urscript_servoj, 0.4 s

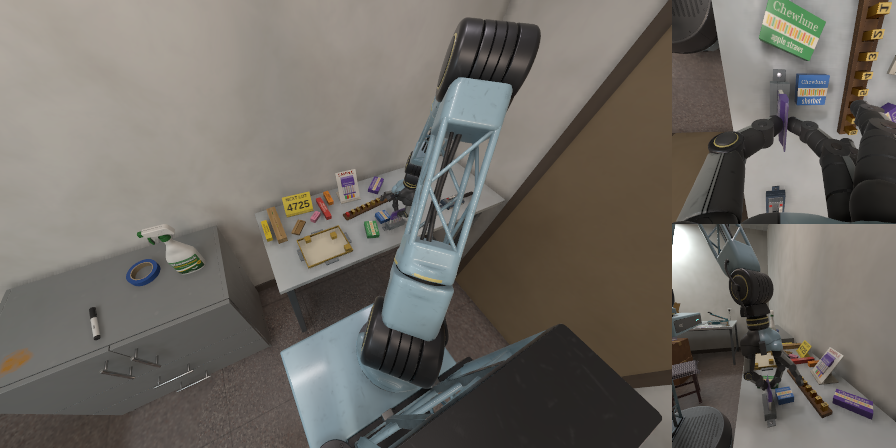R joints 46 37 3 114 4 24 -45, 528 -411 100, 11 -1 -99, 99 -4 11, 1, tips 0 -13 175, 30 95 176, 0 12 179, -30 95 176. Torso joints 541. Camera 8 169 887, 57 -29 -77, -45 -89 0
servoj([0.7989, 0.6427, 0.0601, 1.9855, 0.0765, 0.4249, -0.7828])
rq_move(253)
set_thumb([0.000, -0.013, 0.175])
set_index([0.030, 0.095, 0.176])
set_middle([0.000, 0.012, 0.179])
set_ring([-0.030, 0.095, 0.176])
set_torso([0.541])

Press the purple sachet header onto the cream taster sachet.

servoj([0.7972, 0.6197, 0.0592, 1.9845, 0.0755, 0.4499, -0.7792])
rq_move(255)
set_thumb([0.000, -0.002, 0.170])
set_index([0.030, 0.094, 0.176])
set_middle([0.000, -0.009, 0.170])
